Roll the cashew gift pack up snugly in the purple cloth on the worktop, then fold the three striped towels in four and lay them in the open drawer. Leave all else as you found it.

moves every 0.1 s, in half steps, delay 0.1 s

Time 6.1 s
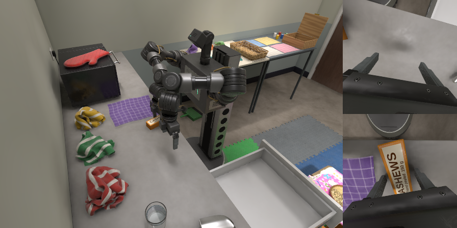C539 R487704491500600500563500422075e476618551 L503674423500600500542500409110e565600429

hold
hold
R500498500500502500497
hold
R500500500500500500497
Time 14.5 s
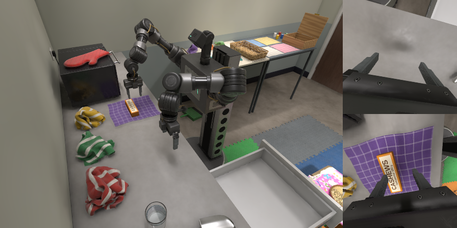C539 R447687536500600500591500542066e463596596 L503674423500600500542500409110e565600429

R549502576500500500500e503484574
R541500565e507486564
R531500549e505490547
R522500536e503494532
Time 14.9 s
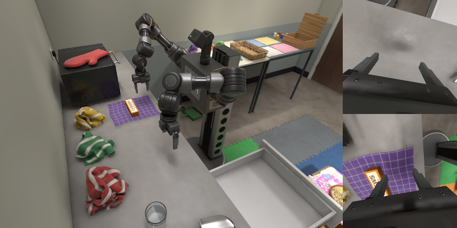C539 R457687551499600500591501542066e463593611 L503674423500600500542500409110e565600429

R512500519
hold
hold
hold
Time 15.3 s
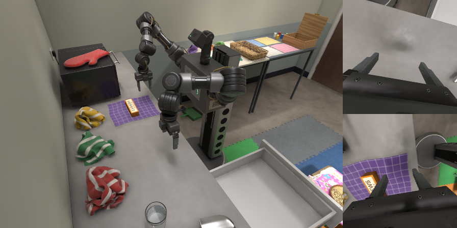C539 R460687556499600500591501542066e463592615 L503674423500600500542500409110e565600429

hold
L502498499
L504494496501500502500
L510492493502500504500
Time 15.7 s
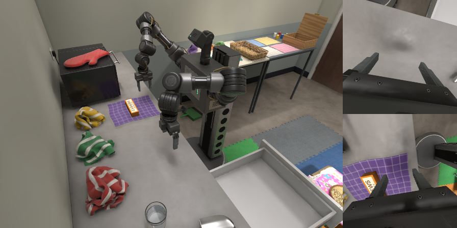C539 R460687556500600500591500542066e463592615 L503674422500600500542500409110e565600429

L514488488501498506500
L520484486501498506500e535496498
L523482484504498507500e541494498
L527480482504498509500e547496497
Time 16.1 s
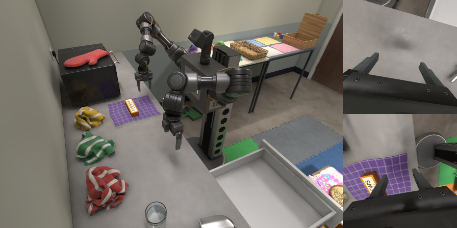C539 R460687556500600500591500542066e463592615 L506671420496600501543503410110e570600428

L529480481504500512500e555500495
L534480479504500513500e564506493
L539480479507500514500e568508493
L539480481508500516500e572512491
